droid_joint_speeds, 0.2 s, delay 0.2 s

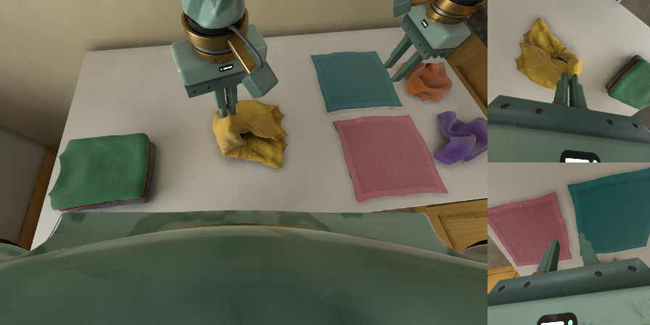R joints 117 58 -113 93 -112 99 -95, 518 -368 958, -1 -1 -100, 99 12 -1, 34. L joints 110 19 -86 120 138 -112 -23, 355 30 1019, 0 0 -100, -35 94 0, 5. Torso joints 282. Base. Head 0 69. Camera 145 0 1291, 36 0 -93, 0 -100 0

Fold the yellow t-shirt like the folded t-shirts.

[-0.05, -0.01, 0.00, -0.01, 0.00, -0.04, 0.02, 0.69, 0.03, 0.36, -0.16, 0.26, -0.11, 0.14, 0.46, 1.00, 0.015, 0.000, 0.000, 0.00, 0.00, 0.00]
